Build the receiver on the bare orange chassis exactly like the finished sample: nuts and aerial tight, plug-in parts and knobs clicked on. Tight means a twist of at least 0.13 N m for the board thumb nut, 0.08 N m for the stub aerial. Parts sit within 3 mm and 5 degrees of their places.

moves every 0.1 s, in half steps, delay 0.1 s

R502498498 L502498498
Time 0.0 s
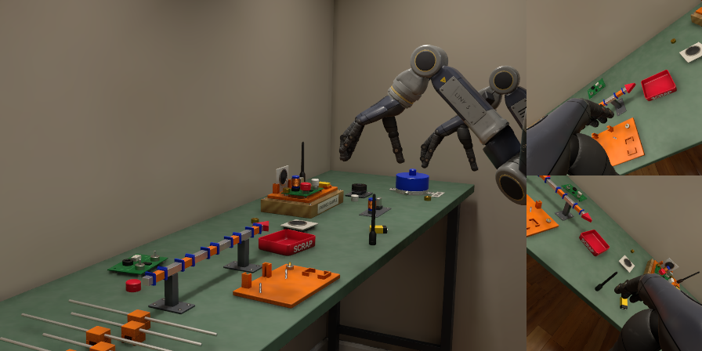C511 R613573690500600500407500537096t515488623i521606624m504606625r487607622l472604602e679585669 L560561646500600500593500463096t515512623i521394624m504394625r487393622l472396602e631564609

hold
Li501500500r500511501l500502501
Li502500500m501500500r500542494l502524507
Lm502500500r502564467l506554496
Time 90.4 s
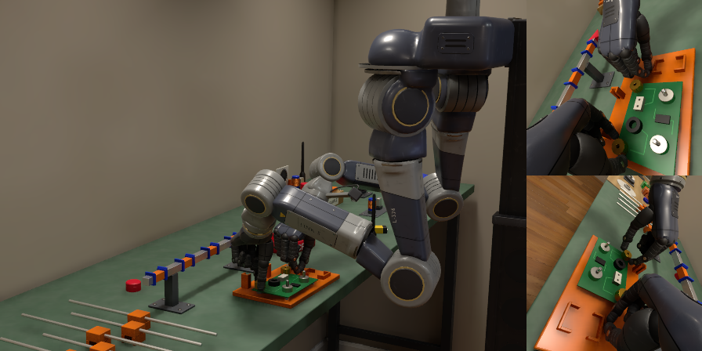C511 R520623640499600500434499425000t515539621i517552623m506543573r490540564l479540558e606591682 L499619609500600500520500402009t514470625i515434626m507457574r490460566l479461559e565598556

Li500503500
Lt501494498i501504498
Lt501488497i501508497m500500497r500500497l500500498
Lt502484495i502512496l501500497
Lm500500497r500500497
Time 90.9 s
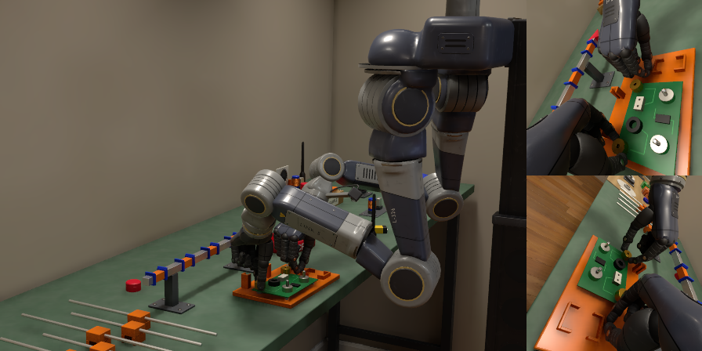C511 R520623640499600500434499425000t515539621i517552623m506543573r490540564l479540558e607591682 L499620609500600500520500402007t515468624i515436625m507456572r490460564l479461558e565598556

Lt502486496m500500497r500500497l501499497
Lm500500497r500500497
Lm500500497l500500498
Lm500500497r500500497l500500498
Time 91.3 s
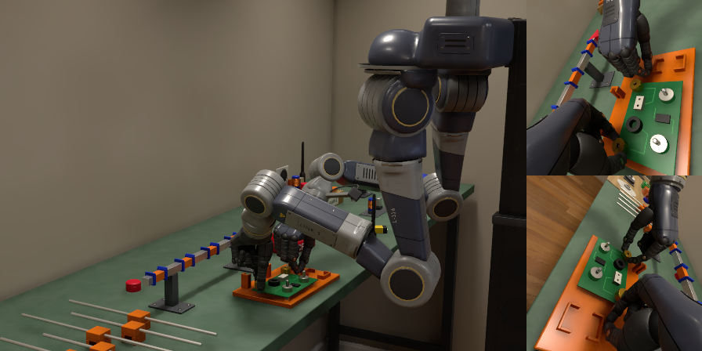C511 R520623640499600500434499425000t515539621i517552623m506543573r490540564l479540558e606591682 L499620609500600500520500402007t514468624i515436625m507456568r490460560l479460555e565598556

hold
Lm500500497r500499497l500499498
hold
Lt502487496m500500497l500499498
Lm500499498r499499499
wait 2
Lr500499499l500499499
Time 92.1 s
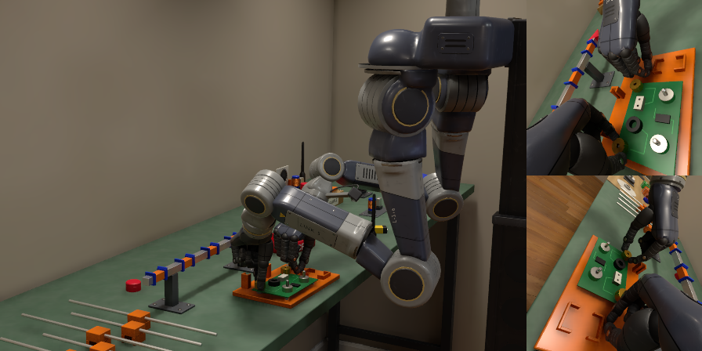C511 R520623640499600500434499425000t515539621i517552623m506543573r490540564l479540558e606591682 L499620609500600500520500402007t514468624i515436625m507455563r490458556l478458551e565598556

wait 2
Lt501490497i501510497m500500501r500500501l500501501
Lt500502500i500498500m500500502r500501502l500501502
Lt500505500i500495500m500500503r500501503
Lr500501503l501500502
Lt501502500m500500502l501500502
Li499499500m500500502r500500502
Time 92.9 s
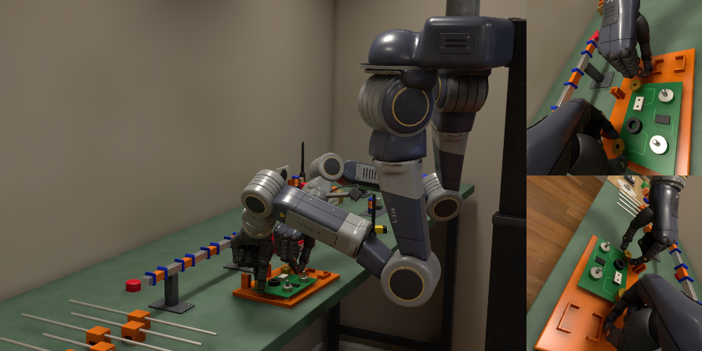C511 R520623640499600500434499425000t515539621i517552623m506543573r490540564l479540558e607591682 L499619609500600500520500402014t515472624i515432625m507455567r490459560l479459554e565598556

Lt502500500
Lt501496499i500505499m500500502r500500501l500500501
Lt501489498i502512498r500500501
Lt501483496i503517496
Lt497484496i502515496m500500501r500500501l500501501
Li502515496
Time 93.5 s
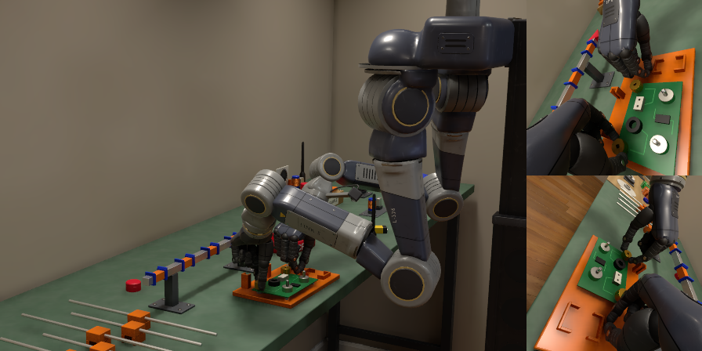C511 R520623640499600500434499425000t515539621i517552623m506543573r490540564l479540558e607591682 L499619609500600500520500402007t516468624i516437625m507455568r490459561l478459555e565598556

Lt497485496i503515496
Lt498484496r500500501
Lt498483496i504515495
Lt499482496i504516495m500500501
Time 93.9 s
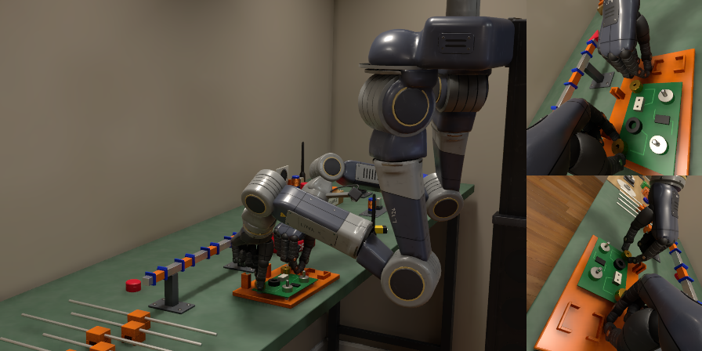C511 R520623640499600500434499425000t515539621i517552623m506543573r490540564l479540558e606591682 L499619609500600500520500402006t511468624i517437625m507455569r490459562l478460556e565598556

Lt500481496
Li502516495
Lt503482496i500516495
Lt497497500i504503500
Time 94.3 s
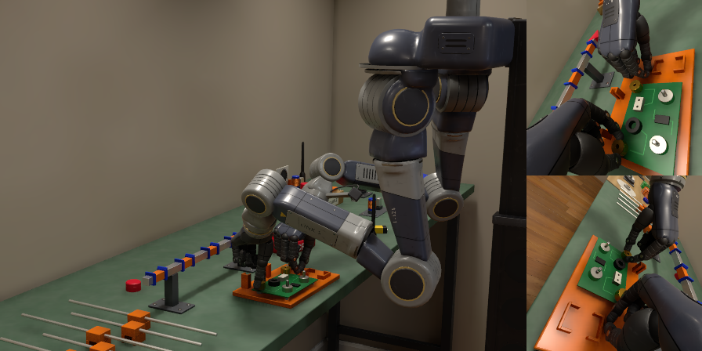C511 R520623640499600500434499425000t515539621i517552623m506543573r490540564l479540558e607591682 L499619609500600500520500402001t505464624i524440625m507455570r490459563l478460556e565598556

Lt495500500i504500500
Lt495502500i504498500l501500501
Lt499504500i501496500
Lt505507500i495493500
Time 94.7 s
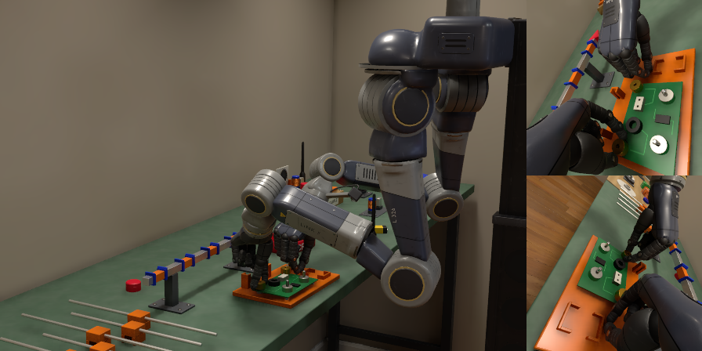C511 R520623640499600500434499425000t515539621i517552623m506543573r490540564l479540558e607591682 L499619609500600500520500402001t499464624i530440625m507455570r490459563l479460556e565598556

Lt512508500i488492500
Lt514506500i486494500
Lt511501499i491500499
Lt506493498i497508498
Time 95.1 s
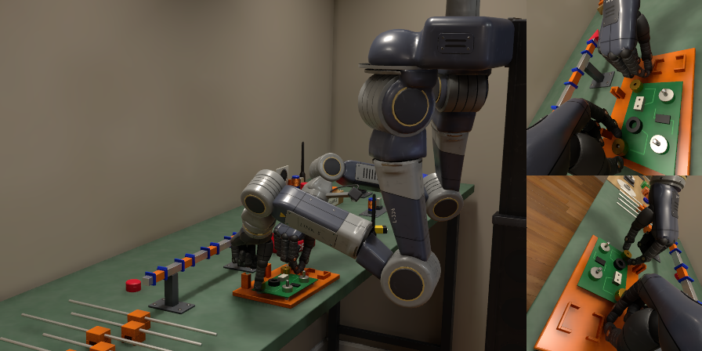C511 R520623640499600500434499425000t515539621i517552623m506543573r490540564l479540558e606591682 L499619609500600500520500402013t512472624i517432625m507455570r490459563l479460557e565598556

Lt502485497i501515497
Lt501483496i502516496
Lt498485496i502515496
Lt498485496i503515496
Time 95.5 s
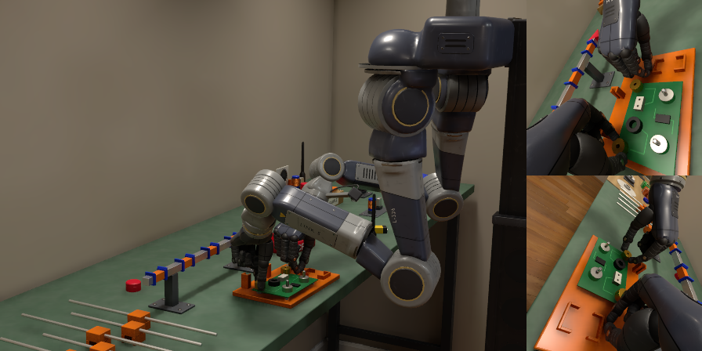C511 R520623640499600500434499425000t515539621i517552623m506543573r490540564l479540558e606591682 L499619609500600500520500402007t515468624i515437625m507455570r490459563l479460557e565598556

Lt498484496
Lt498483495i504515495
Lt499482496i504516495
Lt500482496i504516495
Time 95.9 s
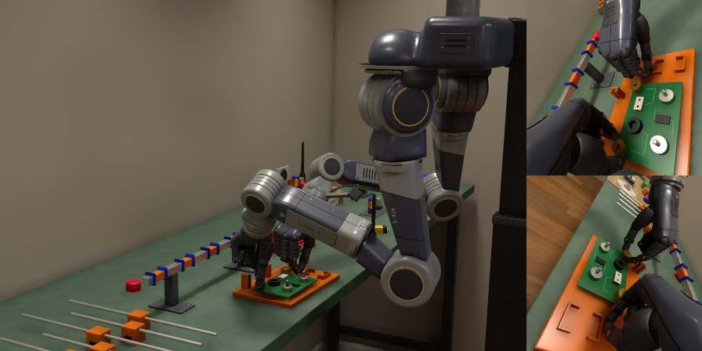C511 R520623640499600500434499425000t515539621i517552623m506543573r490540564l479540558e606591682 L499619609500600500520500402006t510467624i518437625m507455570r490459563l479460557e565598556

Lt501482496i502516495
Lt503482496i500516495
Lt505483497i499516495
Lt497499500i504501500
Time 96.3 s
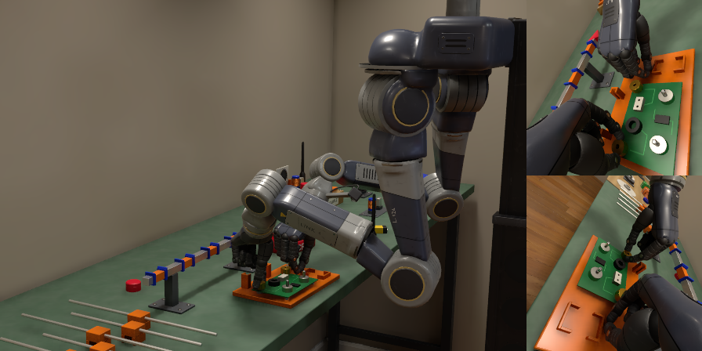C511 R520623640499600500434499425000t515539621i517552623m506543573r490540564l479540558e607591682 L499619609500600500520500402000t504463624i525441625m507455570r490459563l479460557e565598556

Lt495502500i505498500
Lt496503500i503497500
Lt502506500i498494500
Lt509508500i491493500
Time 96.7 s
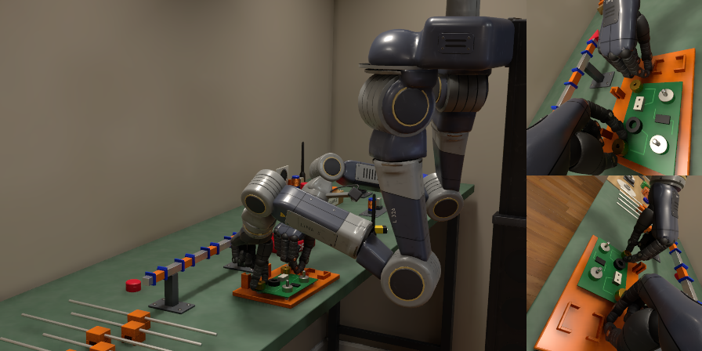C511 R520623640499600500434499425000t515539621i517552623m506543573r490540564l479540558e607591682 L499619609500600500520500402002t499464624i530439625m507455570r490459563l479460557e565598556

Lt514507500i486493500
Lt513504500i489497500
Lt508497499i494504499
Lt504488497i500512497
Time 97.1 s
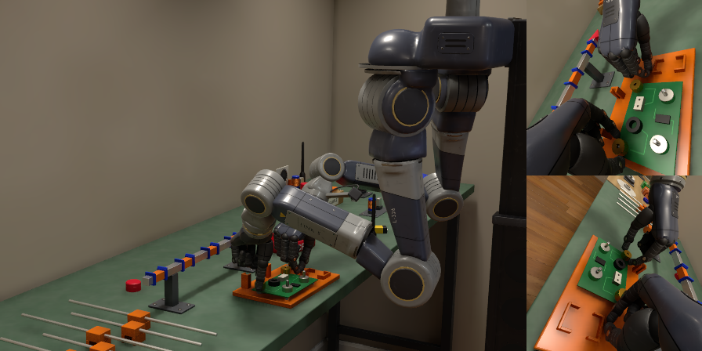C511 R520623640499600500434499425000t515539621i517552623m506543573r490540564l479540558e606591682 L499619609500600500520500402012t514471624i516432625m507455570r490459563l479460557e565598556

Lt502483496i502517496
Lt498485496i502515496
Lt497485496i502515496
Li503515495
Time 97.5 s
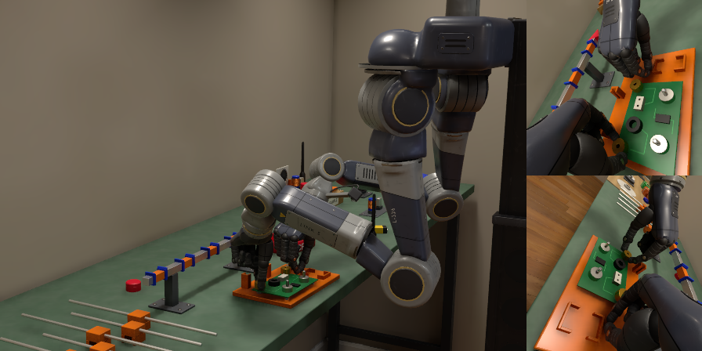C511 R520623640499600500434499425000t515539621i517552623m506543573r490540564l479540558e606591682 L499619609500600500520500402007t514468624i516437625m507455570r490459563l479460557e565598556

Lt498484495i504515495
Lt499483496
Lt500482496i504516495
Lt501482496
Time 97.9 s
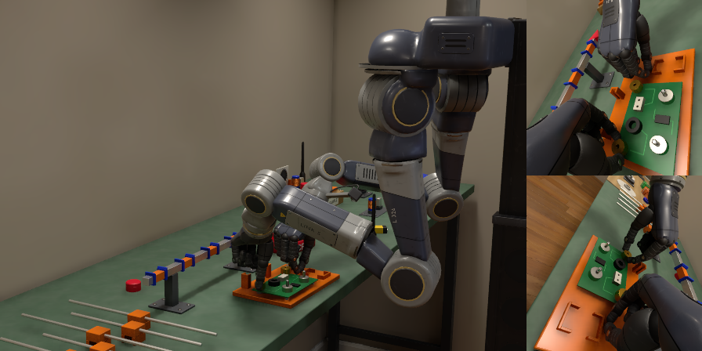C511 R520623640499600500434499425000t515539621i517552623m506543573r490540564l479540558e606591682 L499619609500600500520500402005t509467624i520438625m507455570r490459563l479460557e565598556

Lt502482496i502516495
Lt504482497i499516495
Lt497498500i503502500
Lt495501500i503499500
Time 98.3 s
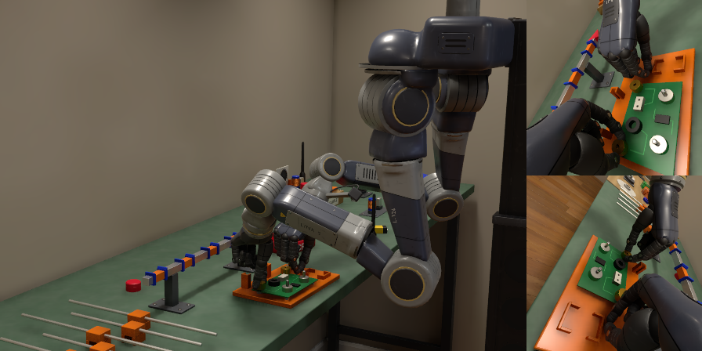C511 R520623640499600500434499425000t515539621i517552623m506543573r490540564l479540558e606591682 L499619609500600500520500402000t504462624i527442625m507455570r490459563l479460557e565598556

Lt495502500i503498500
Lt499505500i500496500
Lt507507500i494493500
Lt514508500i488492500
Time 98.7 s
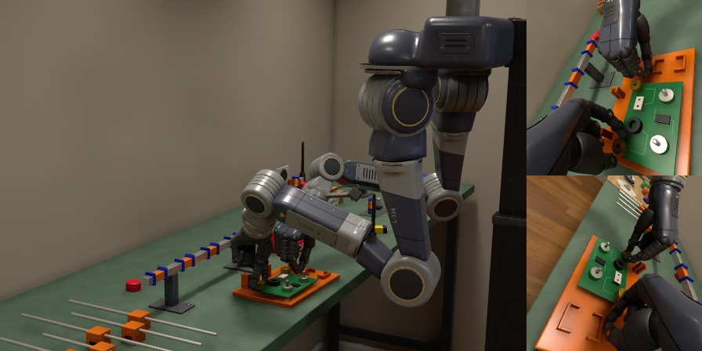C511 R520623640499600500434499425000t515539621i517552623m506543573r490540564l479540558e606591682 L499619609500600500520500402003t500465624i529439625m507455570r490459563l479460557e565598556

Lt515506500i487494500
Lt510500499i492501499
Lt504491498i497509498
Lt501484497i501516497
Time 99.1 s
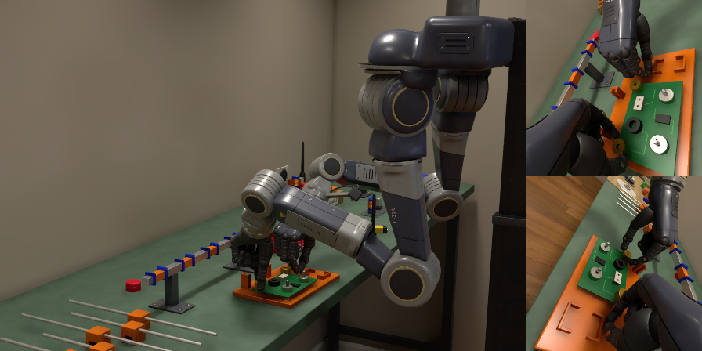C511 R520623640499600500434499425000t515539621i517552623m506543573r490540564l479540558e606591682 L499619609500600500520500402011t515471624i516433625m507455570r490459563l479460557e565598556

Lt498484496i502516496
hold
Lt498485496i503515496
Lt498484495i504515495
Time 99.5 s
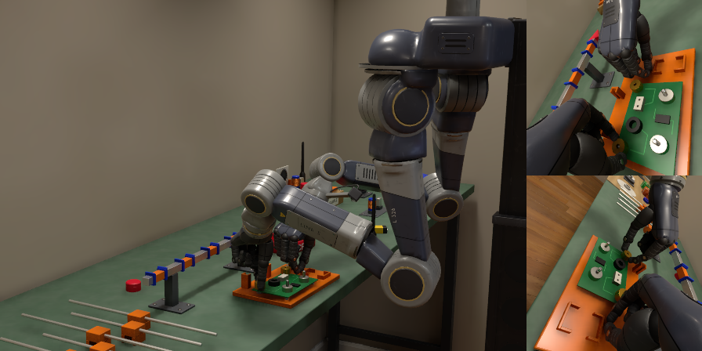C511 R520623640499600500434499425000t515539621i517552623m506543573r490540564l479540558e606591682 L499619609500600500520500402007t513468624i515437625m507455570r490459563l479460557e565598556

Lt498483495i504515495
Lt499482496i504516495
Lt500482496i503516495
Lt502481496
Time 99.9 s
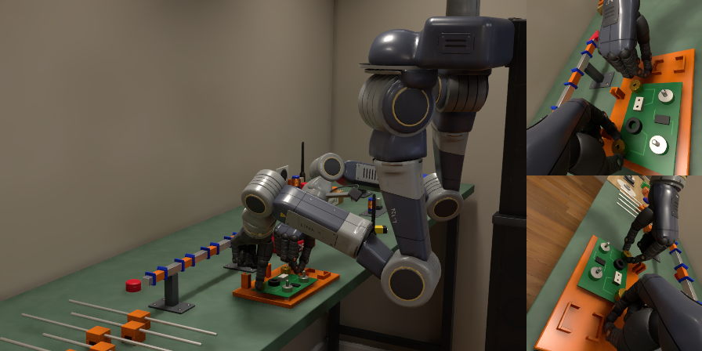C511 R520623640499600500434499425000t515539621i517552623m506543573r490540564l479540558e607591682 L499619609500600500520500402004t508466624i521438625m507455570r490459563l479460557e565598556

Lt503482497i500516495
Lt497497500i503503500
Lt496499500i504501500
Lt495502500i504498500
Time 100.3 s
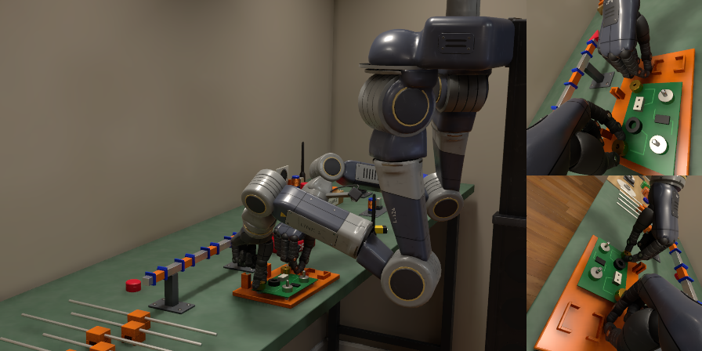C511 R520623640499600500434499425000t515539621i517552623m506543573r490540564l479540558e607591682 L499619609500600500520500402000t503463624i527441625m507455570r490459563l479460557e565598556

Lt498503500i502497500
Lt503506500i496494500
Lt511508500i490493500
Lt514507500i486494500
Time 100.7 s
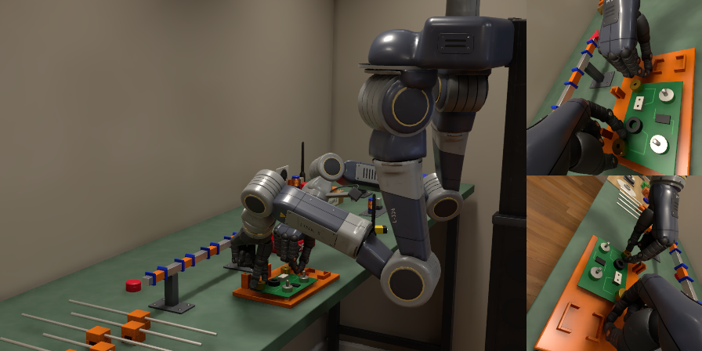C511 R520623640499600500434499425000t515539621i517552623m506543573r490540564l479540558e606591682 L499619609500600500520500402006t502467624i527437625m507455570r490459563l479460557e565598556

Lt512503499i490498499
Lt507495499i495506499
Lt503487497i500513497
Lt501483496i502516496
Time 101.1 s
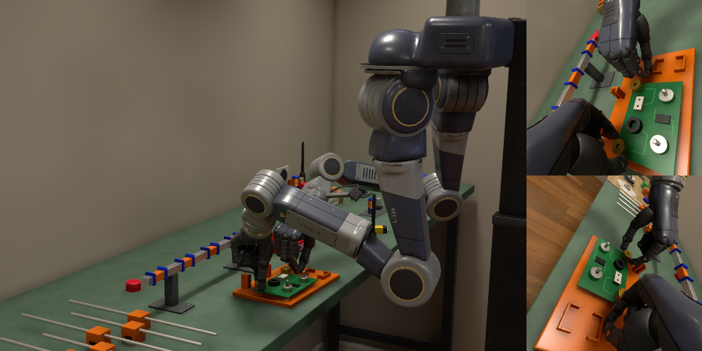C511 R520623640499600500434499425000t515539621i517552623m506543573r490540564l479540558e606591682 L499619609500600500520500402009t515470624i515435625m507455570r490459563l479460557e565598556

Lt498485496i503515496
Lt498485496
Lt497485496
Lt498484496i503515495
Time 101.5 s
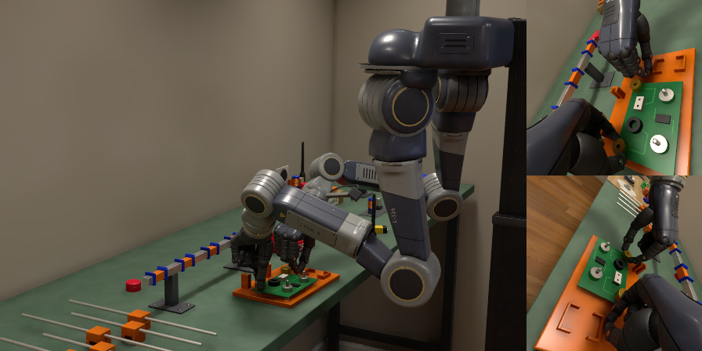C511 R520623640499600500434499425000t515539621i517552623m506543573r490540564l479540558e606591682 L499619609500600500520500402007t513468624i516437625m507455570r490459563l479460557e565598556

Lt499483496i504516495
Lt500482496i504516495
Lt501481496i503516495
Li501516495
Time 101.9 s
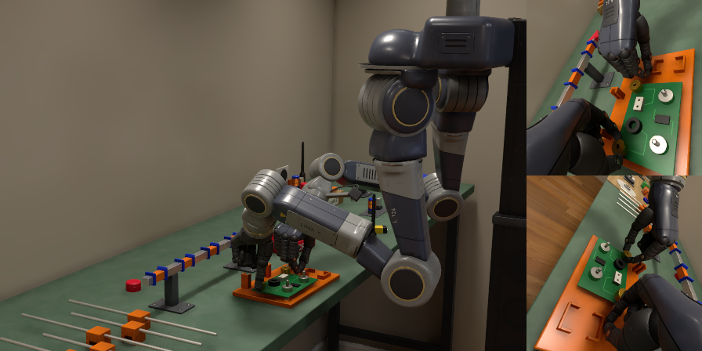C511 R520623640499600500434499425000t515539621i517552623m506543573r490540564l479540558e606591682 L499619609500600500520500402003t507466624i522439625m507455570r490459563l479460557e565598556

Li499516495
Lt497499500i503501500
Lt495502500i504499500
Li504497500
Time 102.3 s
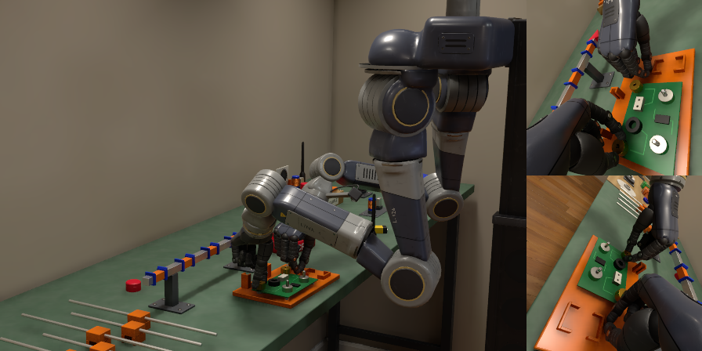C511 R520623640499600500434499425000t515539621i517552623m506543573r490540564l479540558e607591682 L499619609500600500520500402000t502463624i527441625m507455570r490459563l479460557e565598556

Lt500505500i499495500
Lt508507500i492493500
Lt514508500i487493500
Lt514506500i488495500
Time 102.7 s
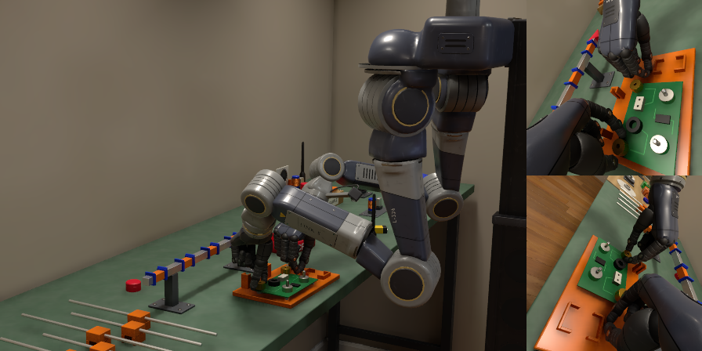C511 R520623640499600500434499425000t515539621i517552623m506543573r490540564l479540558e606591682 L499619609500600500520500402008t504468624i525435625m507455570r490459563l479460557e565598556

Lt509499499i493502499
Lt504490498i498511498
Lt502483496i502517496
Lt498484496i503516496
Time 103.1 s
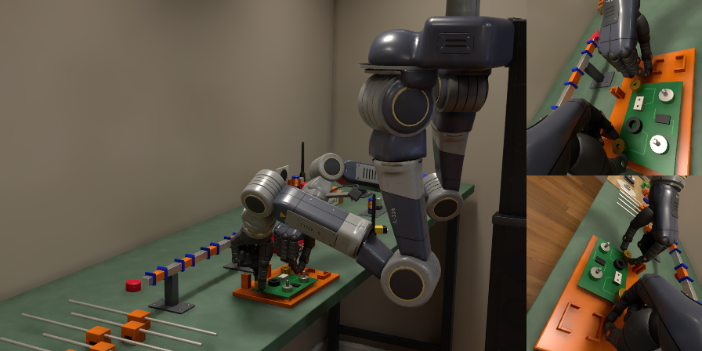C511 R520623640499600500434499425000t515539621i517552623m506543573r490540564l479540558e606591682 L499619609500600500520500402008t515469624i515436625m507455570r490459563l479460557e565598556

hold
Lt498485496
Lt499484496i503515495
Lt499483496
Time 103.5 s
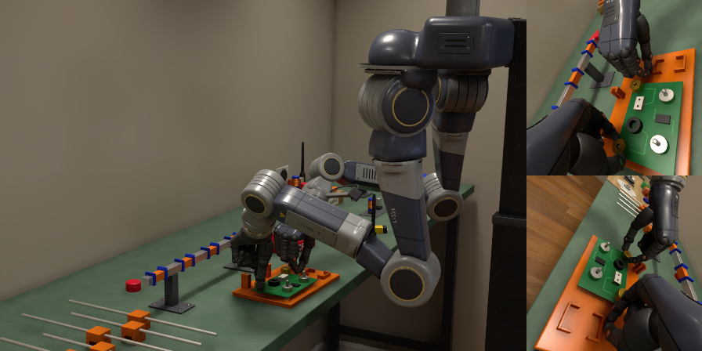C511 R520623640499600500434499425000t515539621i517552623m506543573r490540564l479540558e606591682 L499619609500600500520500402007t512468624i517437625m507455570r490459563l479460557e565598556

Lt499482496i504516495
Lt500482496
Lt502482496i502516495
Lt504482497i500516495
